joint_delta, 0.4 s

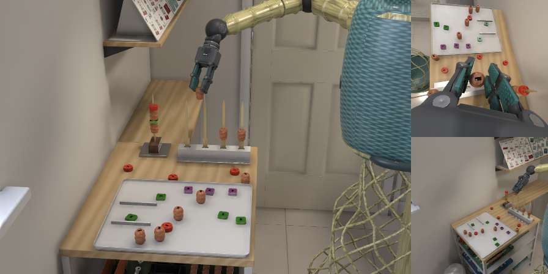R joints 94 60 80 113 108 48 -32, 712 -160 317, 15 60 -78, 97 -24 0, 32. Torso joints 821. Base. Camera 213 1756 1049, 22 -88 -43, -97 -24 0

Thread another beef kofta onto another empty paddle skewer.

R494521495511502500480490
